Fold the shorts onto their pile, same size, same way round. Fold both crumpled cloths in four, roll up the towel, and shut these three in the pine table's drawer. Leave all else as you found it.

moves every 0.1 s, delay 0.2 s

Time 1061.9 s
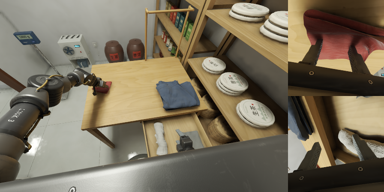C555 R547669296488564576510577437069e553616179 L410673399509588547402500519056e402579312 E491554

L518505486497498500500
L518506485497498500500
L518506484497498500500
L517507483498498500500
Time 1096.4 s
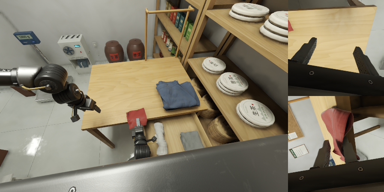C555 R485670320486534593505594466039e547641223 L419639323503599516401501511080e365545295 E491554

R501504493
R502505491500500500509
R502506490
R502506489500500500504
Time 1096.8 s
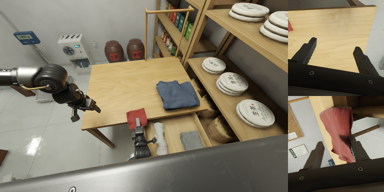C555 R485672318486534593505594466062e547641222 L419639323503599516401501511080e365545295 E491554

R501504490
R501504492e503500498
R501502495
hold
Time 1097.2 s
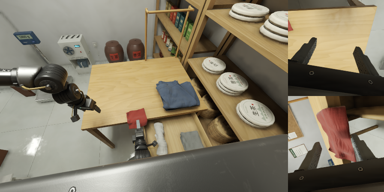C555 R486673315486534593505594466066e548640219 L419639323503599516401501511080e365545295 E491554

hold
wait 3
R502500499500498500500
R504500496499496500500
R507501493499492499500
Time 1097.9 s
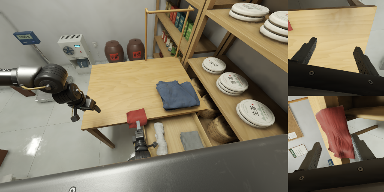C555 R486674314486534593505594466066e549640219 L419639323503599516401501511080e365545295 E491554

R510501491498489499500
R513502493498485499500
R515501495497483500500
R516501498498481500500
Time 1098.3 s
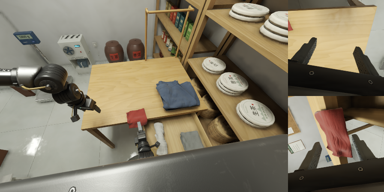C555 R488674312478536591509593466066e557641219 L419639323503599516401501511080e365545295 E491554

R517501499498481500500
R517501500499480499500
R517501500499480499500
R516501500499480499500e557485539
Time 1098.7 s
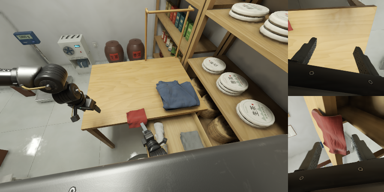C555 R494674310458538582517592466066e578641225 L419639323503599516401501511080e365545295 E491554

R515501500499481499500e552483541
R512501502499481500500e545481542
R511502504499481500500
R508502506500482500500
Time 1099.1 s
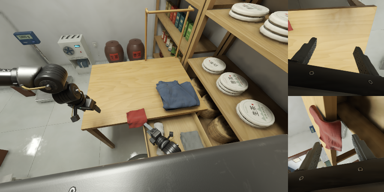C555 R500675310439540569527592470066e600636239 L419639323503599516401501511080e365545295 E491554

R506502507500485500500
R504501507500489500500
R503501505499493500500
R501501502500496500500
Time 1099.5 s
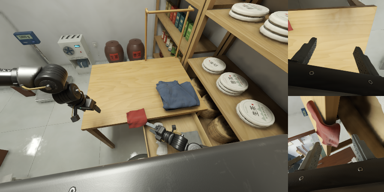C555 R503676312426540553533591477066e611629253 L419639323502599516401501511080e365545295 E491554

R500500501500498500500
hold
hold
hold
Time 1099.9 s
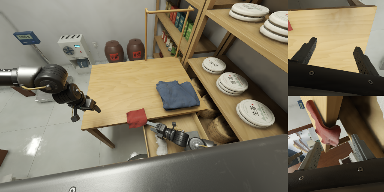C555 R504676314422541548535591479066e614627257 L419639323503599516401501511080e365545295 E491554

R499500500500500500503
R498500502
R497501503500500500504
R497501505
R497501505
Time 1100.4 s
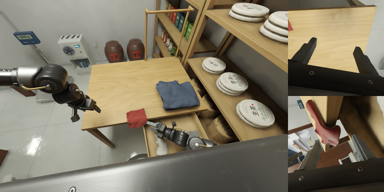C555 R504676314422541548535591479069e613627257 L419639323503599516401501511080e365545295 E491554

R497501506
R496501505
R496501505500500500503
R496500505
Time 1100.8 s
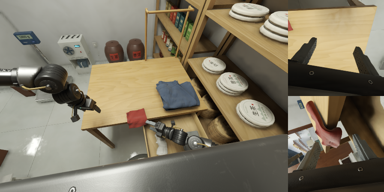C555 R502676316422541548535591479070e612628259 L419639323503599516401501511080e365545295 E491554

R496500505
R495500505
R495500504
R495500504
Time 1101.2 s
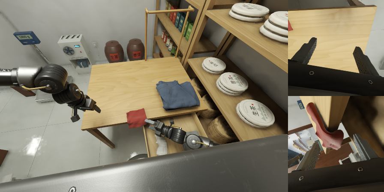C555 R501677318422541548535591479073e610629260 L419639323503599516401501511080e365545295 E491554

R495500504
R495501504
R495501504
R495500504
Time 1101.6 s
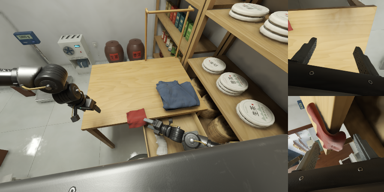C555 R499677319422541548535591479073e609630261 L419639323503599516401501511080e365545295 E491554

R494499504
R494499504
R494500504
R495501503
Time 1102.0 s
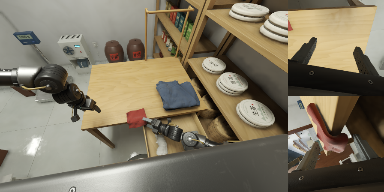C555 R497677321422541548535591479073e607631262 L419639323503599516401501511080e365545295 E491554

R495501503
R495500502
R496500502
R497500501
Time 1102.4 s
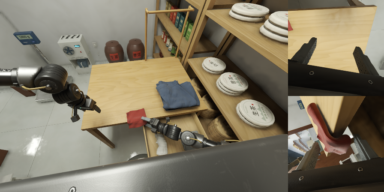C555 R495677322422541548535591479073e605632263 L419639323503599516401501511080e365545295 E491554

hold
hold
hold
R501499500500500500497
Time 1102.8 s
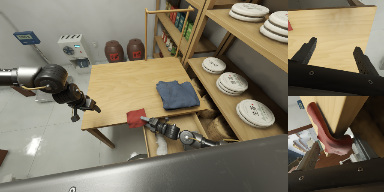C555 R494677323422541548535591479073e604632264 L419639323503599516401501511080e365545295 E491554

hold
R500498500
R500498499501500500497
R500496499501500500493
R500496499
R500495499500500500495
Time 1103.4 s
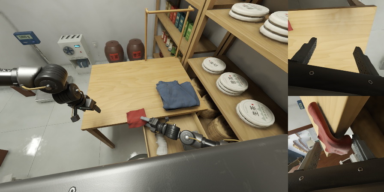C555 R494676323422541548535591479067e604632264 L419639323503599516401501511080e365545295 E491554

R500496499
R500496498500500500495
R499496497
R499496496500500500496
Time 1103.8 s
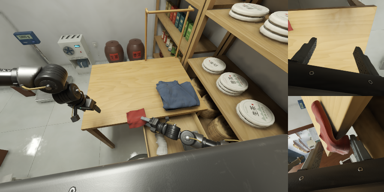C555 R494675322422541548535591479058e604632264 L419639323503599516401501511080e365545295 E491554

R500495496
R500495497500500500495
R500494497
R499495498500500500497
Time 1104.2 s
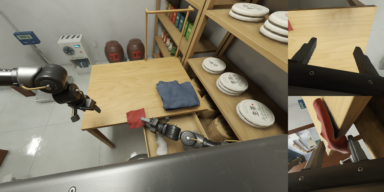C555 R494673321422541548535591479049e605632263 L419639323503599516401501511080e365545295 E491554

R500495498
R500495498
R500496498
hold
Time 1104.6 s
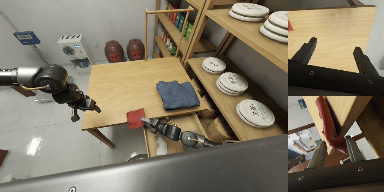C555 R494671320422541548535591479041e606631262 L419639323503599516401501511080e365545295 E491554

hold
hold
R500500500500500500497
R501499499
R502499497
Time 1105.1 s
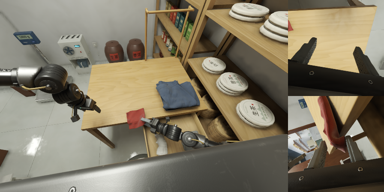C555 R494670320422541548535591479041e606631262 L419639323503599516401501511080e365545295 E491554

R502498495499500501500
R502498495
R502497496
R501496496
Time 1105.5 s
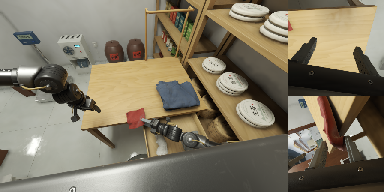C555 R494670319422540548534591479038e606631262 L419639323503599516401501511080e365545295 E491554

R501495496500499500497
R501495497500499500497
R501496498
hold
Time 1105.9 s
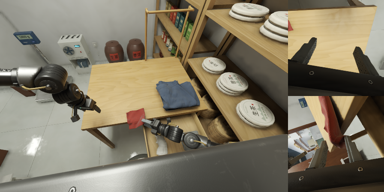C555 R495668317422540547534591479035e608630261 L419639323503599516401501511080e365545295 E491554

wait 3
R500500501
R500500503500499500500e502498507
R501500505
R501501506501498500500
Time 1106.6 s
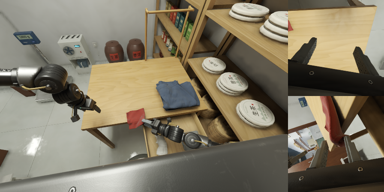C555 R495668317421540547534592479035e608630261 L419639323503599516401501511080e365545295 E491554

R501501506501497500500
R500501506501497501500
R499500506500497501500
R497500505500497501500
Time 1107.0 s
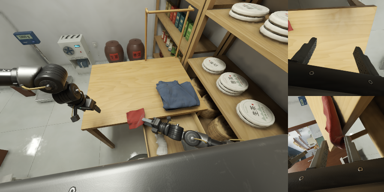C555 R495668319420540545535592480035e609629264 L419639323503599516401501511080e365545295 E491554

R495499504501496501500
R494500503501496501500
R494500503
R494500503
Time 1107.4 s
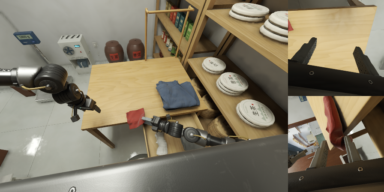C555 R494668321418539542534592482035e609628267 L419639323503599516401501511080e365545295 E491554

R494500502
R494500502
R494500501
R494500501
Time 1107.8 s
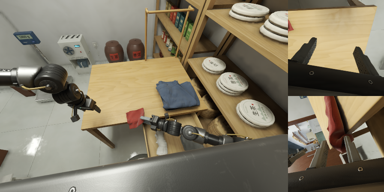C555 R492668322417538540534593484035e606629269 L419639323503599516401501511080e365545295 E491554

R496500500
R498500500
hold
hold
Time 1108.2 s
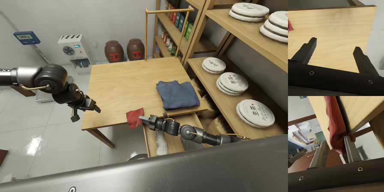C555 R490668322417538540534593484035e605630270 L419639323503599516401501511080e365545295 E491554

R503500498500500500503 L504500501
R505500496500501500506 L508501502500499501494
R510500494500502500500 L515502503500498501500
R513500492500504500504 L521502504500497501494
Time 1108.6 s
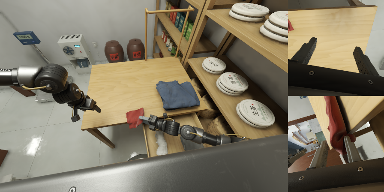C555 R490668322417538540534593484039e605630270 L420639323503599516401501510080e366545295 E491554

R515500491499505499500 L527504504501496500500
R515501490499506499504 L532506505501496500496
R514502491500506500500 L534509505501496500500e536505525
R513504492500507500504 L534510506501496500496
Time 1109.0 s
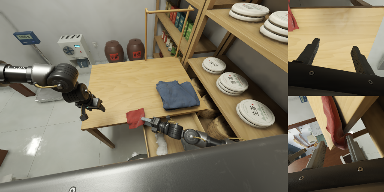C555 R495668319420539545534592481049e609629264 L430641325501599517400500505065e375546304 E491554

R511505494500507500500 L533512505501496500500
R509505493500507500500 L533513504501496500497
R506505491501509500500 L533513505501496500500
R505504490501512501504 L533513504501496500496
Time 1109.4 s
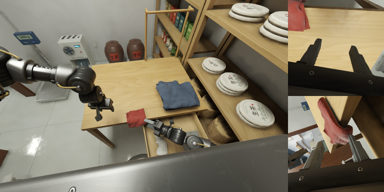C555 R499670316423539551532592478053e610629258 L441645327500598518400500501058e385548310 E491554

R505504488501515501500e485511465 L534512504501496500500
R506503488501516501503e482511462 L535512503501495500496
R505503488500517500500e478511460 L534512504502495500500
R505503489500517500500 L532512504502495500500
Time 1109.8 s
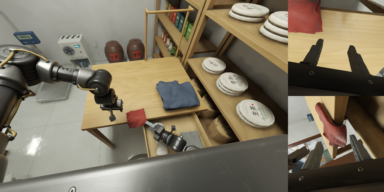C555 R502671312432538563528593474060e607632247 L454650328499598519400499495050e399553316 E491554

R501503491501518501500 L530511503501496500500
R498502492501518501500 L529511502500497500497
R491501492501518501500 L528511502500498500500
R486500492501518500500 L526511502500498500500
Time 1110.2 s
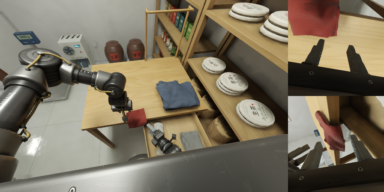C555 R503672308447537577520593469060e598635232 L466654330497598520401499489047e413558320 E491554

R483501493501516500500 L523509502500498500500
R483500494500514500500 L519508502500498500500
R487500496500510500500 L513506501
R491499498500507500500 L508504501
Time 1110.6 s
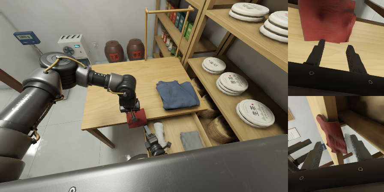C555 R498673306465536587513593467060e579639219 L475658331496598520401499486047e424562321 E491554

R495500499 L504502501
L502501501500499500500
hold
hold
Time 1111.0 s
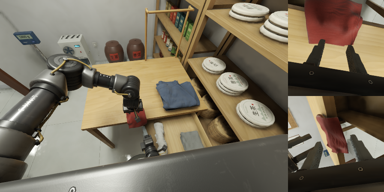C555 R495673305473536589510593466060e568639214 L478660331496598520401499486047e428564321 E491554

hold
L501503500
L503506500501500499500e502501500
L505511500
L506514501
